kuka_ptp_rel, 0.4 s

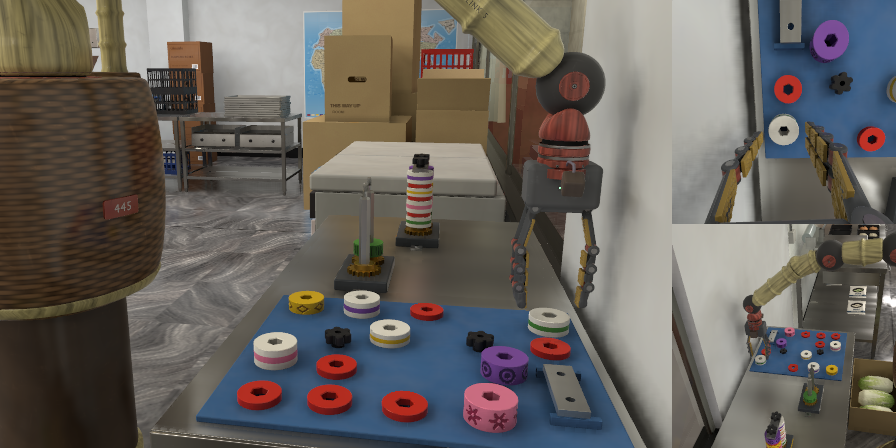R joints -19 70 17 43 0 49 -95, 772 255 64, 0 0 -100, -92 -40 0, 68. Torso joints 490. Base. Camera 935 -570 361, -51 82 -25, 85 53 0

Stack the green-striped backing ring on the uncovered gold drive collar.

PTP_REL {A1 0.06, A2 0.97, A3 -0.37, A4 -0.75, A5 0.00, A6 0.17, A7 -0.06}
